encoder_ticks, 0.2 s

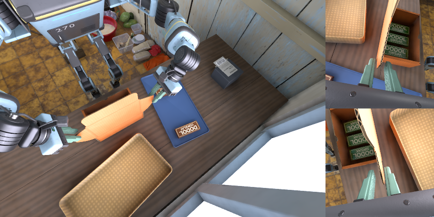R joints 137 25 -92 47 -64 91 -66, 683 -202 197, 0 37 -93, 100 0 0, 20. L joints 124 24 -75 51 116 -82 -63, 685 115 167, -1 -65 -76, -100 0 1, 20. Torso joints 277. Base. Camera 946 -54 764, -30 27 -91, 55 84 7
3605,2334,1006,2585,1315,3086,1303,20,3458,2316,1195,2629,3368,1113,1336,20,277,0,0,2048

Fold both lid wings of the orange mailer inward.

3594,2337,1006,2602,1311,3072,1310,17,3448,2311,1196,2634,3362,1125,1339,17,277,0,0,2048
